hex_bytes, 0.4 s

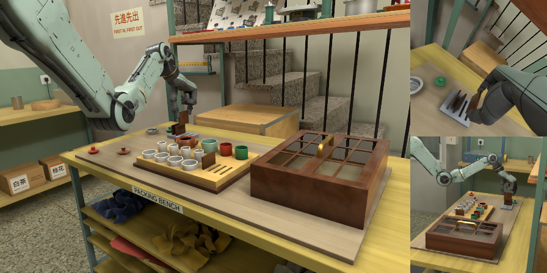R -101 230 1112, 0 100 0, 63 0 78, 32, tips 19 21 149, 19 90 150, 8 53 79, -13 51 71. Base. Camera 351, -2 29 96, 100 5 0

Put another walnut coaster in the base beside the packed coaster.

7FA7FB741800800800D8F80A7BE80F7FF83C80E8007F282B8007F3826800800800
